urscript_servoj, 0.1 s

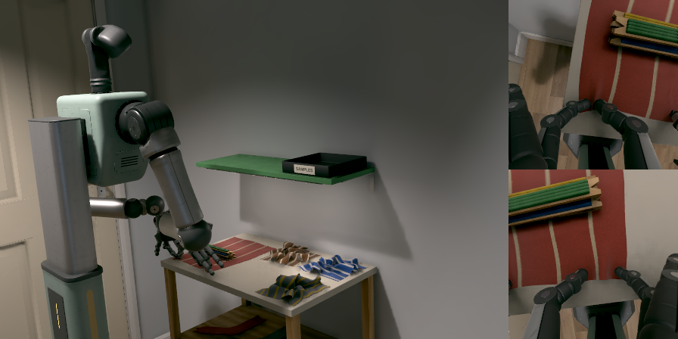R joints 9 18 -75 106 53 -82 117, 367 -16 19, 36 1 -93, -7 -100 -4, 39, tips 0 -17 145, 23 103 129, 0 40 146, -23 102 129. L joints -16 26 -36 118 11 -74 130, 365 143 18, 35 -2 -94, 11 -99 6, 4, tips 0 10 144, 23 -101 130, 0 -12 145, -23 -100 131. Torso joints 846. Base. Camera -725 -1553 701, 66 73 -18, 74 -67 -6
servoj([0.1625, 0.3227, -1.3070, 1.8526, 0.9290, -1.4231, 2.0460]) # right
rq_move(175) # right
set_thumb([0.000, -0.017, 0.145]) # right
set_index([0.023, 0.103, 0.129]) # right
set_middle([0.000, 0.040, 0.146]) # right
set_ring([-0.023, 0.102, 0.129]) # right
servoj([-0.2822, 0.4533, -0.6245, 2.0642, 0.1862, -1.2878, 2.2693]) # left
rq_move(246) # left
set_thumb([0.000, 0.010, 0.144]) # left
set_index([0.023, -0.101, 0.130]) # left
set_middle([0.000, -0.012, 0.145]) # left
set_ring([-0.023, -0.100, 0.131]) # left
set_torso([0.846])
set_base([0.000, 0.000, 0.0000])

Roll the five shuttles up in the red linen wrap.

servoj([0.1200, 0.3097, -1.2559, 1.8512, 0.8950, -1.3936, 2.0282]) # right
rq_move(206) # right
set_thumb([0.000, -0.011, 0.145]) # right
set_middle([0.000, 0.039, 0.147]) # right
set_ring([-0.023, 0.103, 0.130]) # right
servoj([-0.2828, 0.4502, -0.6212, 2.0611, 0.1829, -1.2872, 2.2682]) # left
rq_move(242) # left
set_thumb([0.000, 0.011, 0.144]) # left
set_index([0.023, -0.101, 0.131]) # left
set_middle([0.000, -0.013, 0.146]) # left
set_base([0.000, 0.000, 0.0002])
